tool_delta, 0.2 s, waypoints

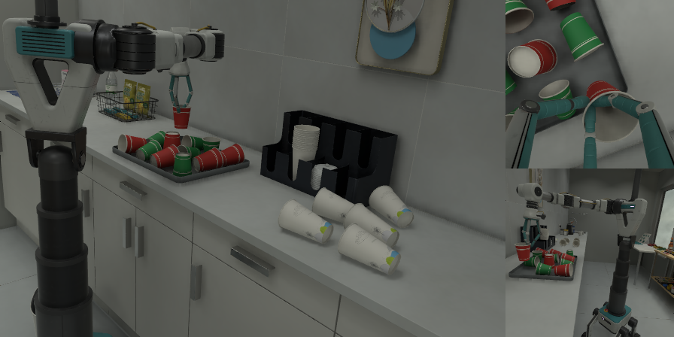R -271 420 1994, 2 100 9, 15 -9 98, 0, tips 0 -7 200, 5 4 200, -4 3 200. Base. Camera 1486, 2 31 95, 100 -8 0

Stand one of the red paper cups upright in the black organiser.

R452477468500498509500t500506498i494496497m507495497 B500499500
